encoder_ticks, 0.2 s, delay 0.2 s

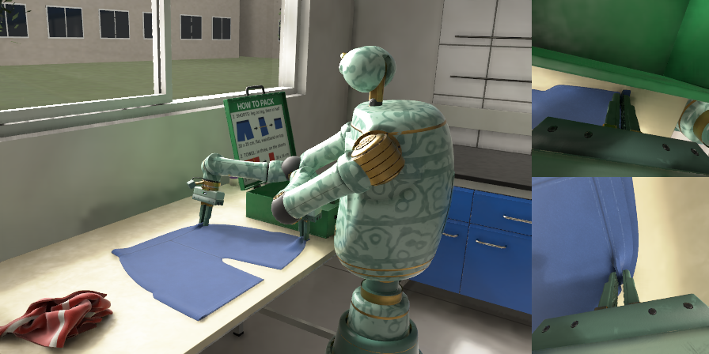R joints 56 13 -20 49 69 -104 -24, 627 -235 18, 12 23 -97, 89 -45 1, 10. L joints 58 -18 -92 82 88 -108 17, 257 -189 15, -5 -9 -99, -90 44 0, 5. Torso joints 340. Base. Camera 146 1479 684, 14 -95 -27, -99 -16 3
2688,2196,1817,2604,2833,861,1770,10,2708,1846,1003,2977,3052,824,2238,5,340,0,0,2048

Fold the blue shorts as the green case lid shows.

2687,2197,1817,2627,2837,838,1792,5,2739,1863,1017,3026,3091,796,2273,6,340,0,0,2048
